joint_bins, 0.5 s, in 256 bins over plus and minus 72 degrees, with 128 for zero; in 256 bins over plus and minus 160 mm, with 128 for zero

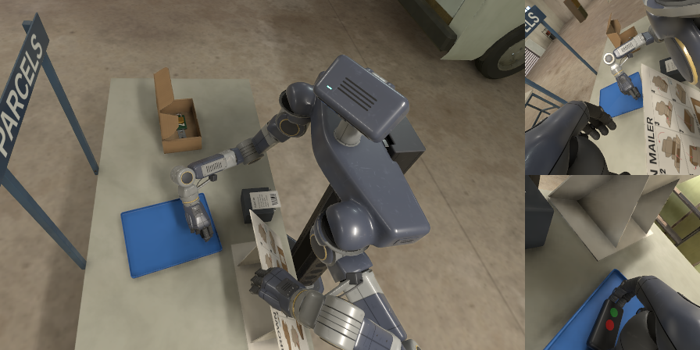R joints 34 28 -60 83 61 -93 -82, 385 -58 18, 0 0 -100, -38 92 0, 67, tips 15 5 125, 23 87 125, 6 87 125, -10 40 61, -21 40 55. L joints 105 82 -43 118 132 -104 -30, 240 303 378, 0 0 -100, -50 86 0, 61, tips 15 -9 124, 21 -85 125, 4 -85 125, -13 -85 122, -27 -87 109. Torso joints 597. Base. Camera 418 474 1117, -22 -55 -80, -97 18 15

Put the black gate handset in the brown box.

127 131 130 134 130 123 134 138 128 128 128 128 128 128 128 128 128 128 129 125 128 129 127 128 128 128 128 128 128 128 161 128 128 128 128 128 128 128 128 128 128 128 128 128 128 128 128 128 128 128
